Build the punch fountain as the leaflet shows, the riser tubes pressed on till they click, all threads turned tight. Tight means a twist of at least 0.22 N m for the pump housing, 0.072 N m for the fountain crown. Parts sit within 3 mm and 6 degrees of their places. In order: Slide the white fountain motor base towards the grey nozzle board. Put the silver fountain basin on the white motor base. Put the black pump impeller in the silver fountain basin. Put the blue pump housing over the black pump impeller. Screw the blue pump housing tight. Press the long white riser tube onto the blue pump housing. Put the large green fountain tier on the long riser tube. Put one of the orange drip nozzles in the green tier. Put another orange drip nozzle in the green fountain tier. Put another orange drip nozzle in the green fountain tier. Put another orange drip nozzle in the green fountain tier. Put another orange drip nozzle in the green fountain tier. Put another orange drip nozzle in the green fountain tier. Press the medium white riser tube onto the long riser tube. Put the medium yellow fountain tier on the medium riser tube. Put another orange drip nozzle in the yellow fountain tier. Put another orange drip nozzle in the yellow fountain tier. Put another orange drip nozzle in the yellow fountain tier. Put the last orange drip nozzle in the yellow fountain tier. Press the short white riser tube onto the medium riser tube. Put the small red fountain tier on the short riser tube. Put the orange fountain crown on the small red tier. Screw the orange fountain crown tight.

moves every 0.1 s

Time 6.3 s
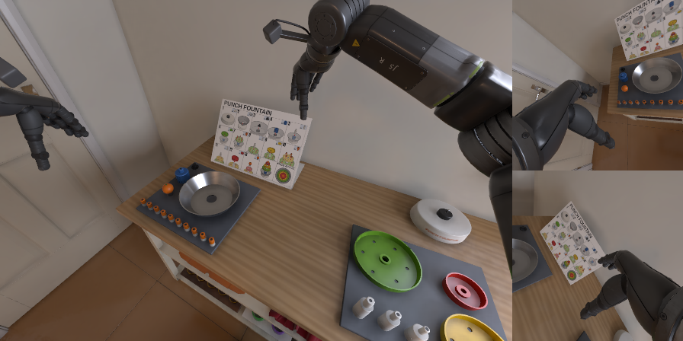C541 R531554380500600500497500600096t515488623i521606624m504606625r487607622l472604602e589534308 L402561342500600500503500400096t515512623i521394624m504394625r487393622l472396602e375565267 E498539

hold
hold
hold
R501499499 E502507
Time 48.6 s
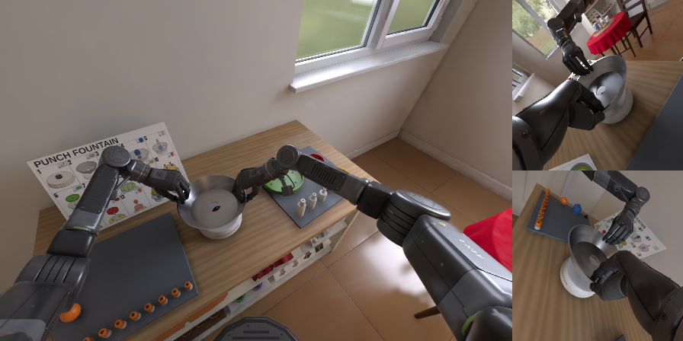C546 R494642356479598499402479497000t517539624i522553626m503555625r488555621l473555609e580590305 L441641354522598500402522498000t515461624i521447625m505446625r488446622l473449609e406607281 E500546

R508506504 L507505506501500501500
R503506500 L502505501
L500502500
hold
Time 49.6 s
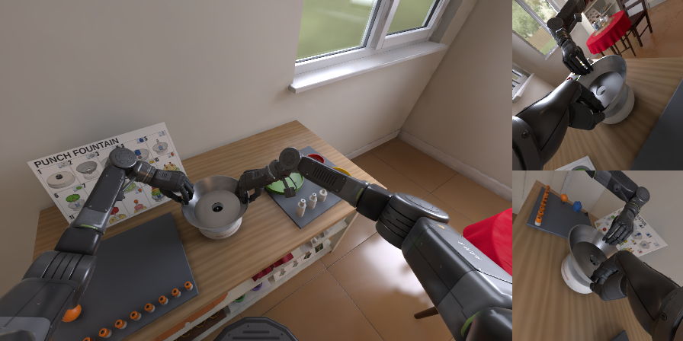C546 R495645357479598500402479497000t516539624i522553626m505554625r488555621l473555609e580592304 L442645356521598500402521498000t515461624i521447625m505446625r488446622l473449609e409607282 E500546

R501502500i497481491m500492496 L500501500
R501503499 L500502500
R501504498 L500503499
R501503499 L500503499
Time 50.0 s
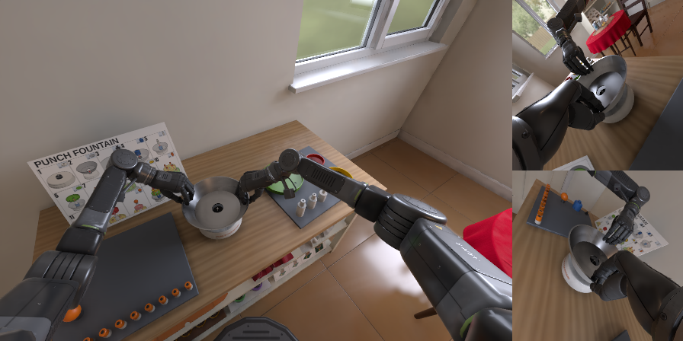C546 R495647357479598500402479497000t516539624i521553626m504554625r488555621l473555609e580592304 L442646356521598501402521498000t515461624i521447625m505446625r488446622l473449609e409607282 E500546

R501503499 L500504499t507468484r500506497
R501504499 L500504500
R501504499 L500503499
R501504499 L500503499
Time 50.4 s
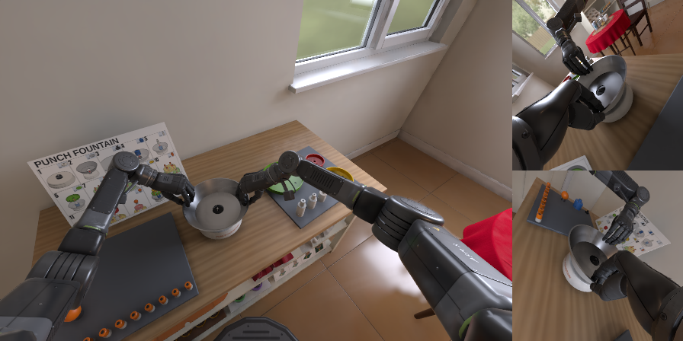C546 R495649357479598500402479497000t516539624i521553626m504554625r488555621l473555609e579593304 L442648356521598501402521498000t515461624i521447625m505447625r487446622l473449609e410608282 E500546

R501504498 L500503499
R501504498 L500503500
R501504499 L500503500
R501504499 L500503500
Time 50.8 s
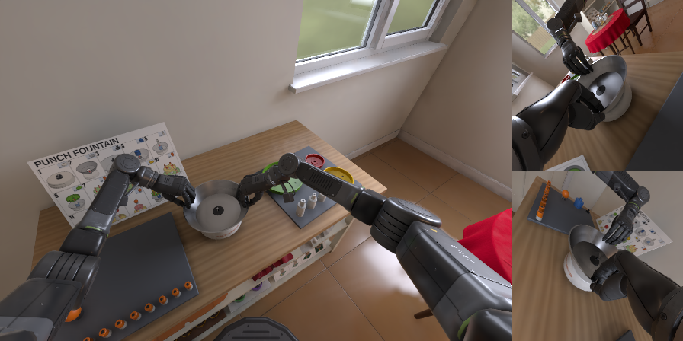C546 R495651357479598500402479498000t516539624i521553626m504554625r488555621l473555609e578594303 L442651356521598501402521498000t515461624i521447625m505447625r487446622l473449609e410608283 E500546

R501503499 L500503499
R501503499 L500503499
R501503499 L500503499
R501504498 L500503499
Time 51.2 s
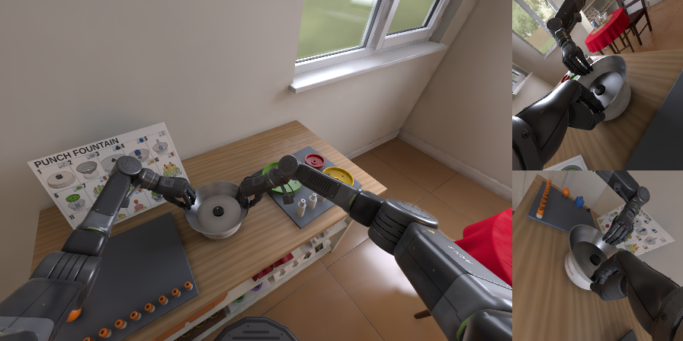C546 R495653357479598500402479497000t516539624i521553625m504554625r488555621l473555609e577595303 L442653356521598501402521498000t516461624i521448625m505447625r487446621l473449609e411608282 E500546

R501503498 L500502499
hold
L500501500
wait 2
L501499500500500500500
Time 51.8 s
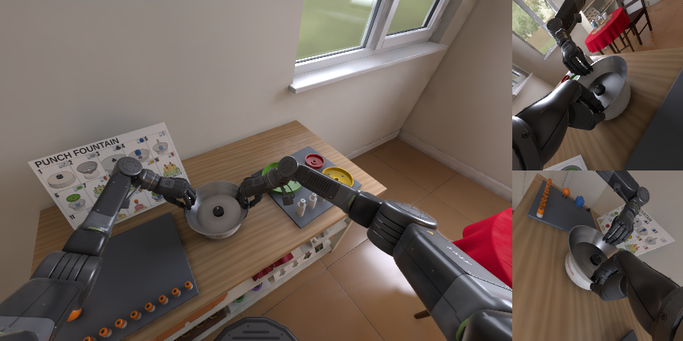C546 R495654358479598500402479497000t516539624i521553625m504554625r488556621l473555609e577596303 L442653356522598501402522498000t516462624i521448625m505447625r487446621l473449609e411608283 E500546

hold
hold
Rm500493498 L501499499
L501499499500500500500
Li499515493m499507497r501505498
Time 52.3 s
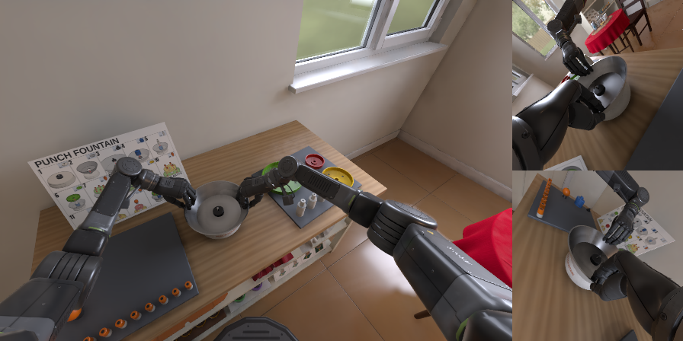C546 R495654357479598500402479497000t516539624i521553625m504555625r488556621l473555609e577596303 L442653356523597502403523499000t516462624i521448625m505447625r487446621l473449609e411608283 E500546

Rm501492497
hold
Rt500522490i499487494m501494497r500498499 Lt504476490i499511496m501505498r501503499
R502501499t500507498i500496499m500498499r500499500 Lt501493498i499503499m501502499r500501500
Rt500499500i500501500m499501500r500501500l500501500 Lt500501500i499499500m501500500r500499500l500499500
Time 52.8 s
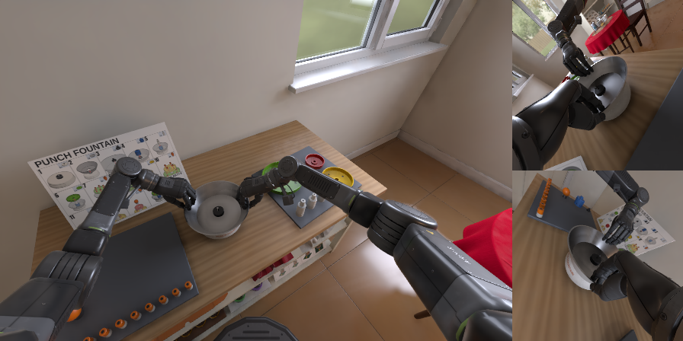C546 R495654357479598500402479497001t516538624i522554626m504555625r488556621l473555609e577596303 L442653356523597501403523499001t516463625i521447626m504447625r487446621l473449609e411608283 E500546

Rt500499500i499501500m499502500r500502500l500502500 Lt500501500i499499500m500498500r500498500l500498500
Rt500498500i499502500m499502500r500502500l500503500 Lt500501500i500498500m500497500r500497500l500497500
Rt500498500i500502500m500503500r500503500l500503500 Lt500501500i500498500m500497500r500497500l500497500
Rt500494500i500509500m500506500r500505500l500506500 Lt500505499i500493499m500494500r500494500l500492500
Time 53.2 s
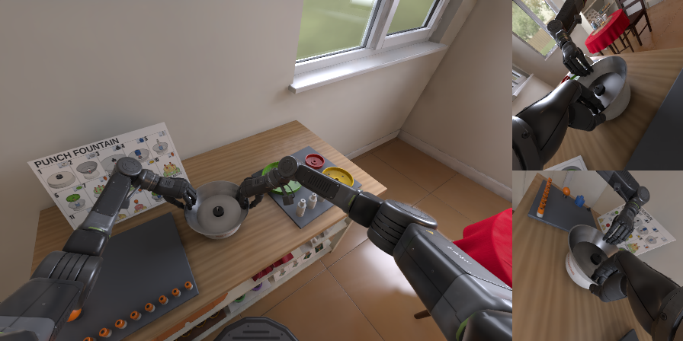C546 R495654357480598500402480498007t516536624i521557626m504558625r488559621l473559609e577596303 L442653356523597501403523499006t515465625i521445626m504443625r487443621l473446609e411608283 E500546

Rt499492500i500513500m501510500r500509500l500508500 Lt500509499i500488499m500491500r500491500l500488500
Ri499510499m500508500r500508500l499508500 Lt500507500i500491500
Ri500503499m500503500r500504500 Ll500492500
Ri500498500
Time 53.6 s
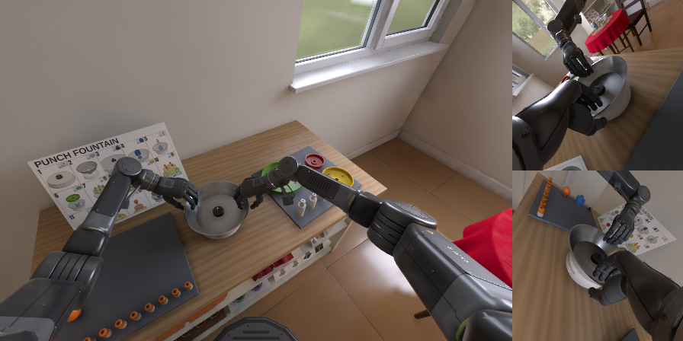C546 R495654357480598500402480498023t515528624i521567625m504566625r488567621l473567609e577596303 L442653356522597501403523499023t515472625i521435625m504435625r487435621l473433609e411608283 E500546

Ri500498500r500499500 Lt500499500
R501497499 L500497499
R503490499 L498491500499499502500
R507482500 L494483500
